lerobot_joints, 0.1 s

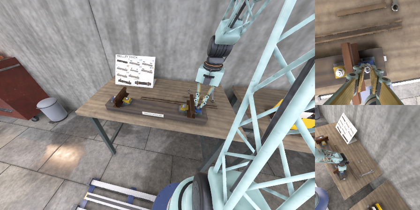R joints 31 12 129 0 39 -162, 465 -263 141, 0 0 -100, -76 -65 0, 18. Torso joints 10. Base. Head -20 42. Camera 59 182 597, 70 -25 -66, -34 -94 0
{"j1.pos": 31.1, "j2.pos": 11.9, "j3.pos": 129.0, "j4.pos": 0.0, "j5.pos": 39.4, "j6.pos": -161.8, "grip.pos": 10, "t1.pos": 10.4, "forward.pos": 0.0, "left.pos": 0.0, "turn_left.pos": 0.0, "pan.pos": -19.7, "tilt.pos": 41.7}

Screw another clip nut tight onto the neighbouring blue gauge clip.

{"j1.pos": 31.2, "j2.pos": 12.1, "j3.pos": 129.4, "j4.pos": 0.0, "j5.pos": 38.7, "j6.pos": -161.8, "grip.pos": 0, "t1.pos": 10.4, "forward.pos": -0.1, "left.pos": -0.1, "turn_left.pos": 0.0, "pan.pos": -19.7, "tilt.pos": 41.7}
